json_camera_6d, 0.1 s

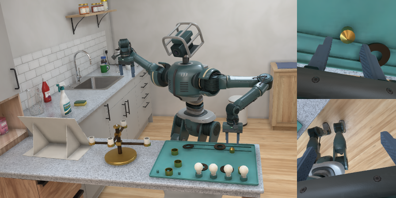R -143 -166 2062, 9 94 32, -69 -17 70, 110. L 494 255 1795, 8 94 32, -95 -2 31, 48. Base. Camera 920, -9 -94 -32
{"right": {"position": [-0.143, -0.166, 2.062], "rotation": [-0.716, 0.280, -0.640, -0.693, -0.171, 0.700], "gripper": 0.110}, "left": {"position": [0.494, 0.255, 1.795], "rotation": [-0.302, 0.330, -0.895, -0.950, -0.025, 0.311], "gripper": 0.048}, "base": [0.000, 0.000, 0.000]}

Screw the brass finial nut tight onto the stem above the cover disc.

{"right": {"position": [-0.143, -0.166, 2.062], "rotation": [-0.716, 0.280, -0.640, -0.693, -0.171, 0.700], "gripper": 0.110}, "left": {"position": [0.494, 0.275, 1.801], "rotation": [-0.302, 0.330, -0.894, -0.950, -0.025, 0.311], "gripper": 0.048}, "base": [0.000, 0.000, 0.000]}
